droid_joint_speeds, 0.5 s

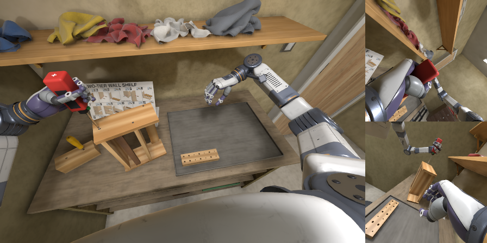R joints 51 50 -40 74 123 -94 -69, 518 -267 311, -20 39 -90, 2 92 40, 30, tips 15 24 124, 21 69 125, 4 69 126, -12 70 122, -28 72 109. L joints 19 47 -4 111 136 -56 28, 450 172 513, -40 -91 11, -91 39 -11, 0, tips 20 -41 118, 21 -54 120, 6 -43 118, -11 -42 111, -27 -60 110. Torso joints 872. Base. Head -14 52. Camera 120 -20 737, 60 -15 -79, -24 -97 0

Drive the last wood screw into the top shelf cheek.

[0.00, 0.00, 0.00, 0.00, 0.00, 0.00, 0.00, 0.68, 0.000, 0.000, 0.000, 0.000, 0.000, 0.000, 0.000, 0.000, 0.000, 0.000, 0.000, 0.000, 0.000, 0.000, 0.000, 0.00, 0.00, 0.00, 0.00, 0.00, 0.00, 0.00, 1.00, 0.000, 0.000, 0.000, 0.000, 0.000, 0.000, 0.000, 0.000, 0.000, 0.000, 0.000, 0.000, 0.000, 0.000, 0.000, 0.000, 0.000, 0.000, 0.000, 0.00, 0.00]
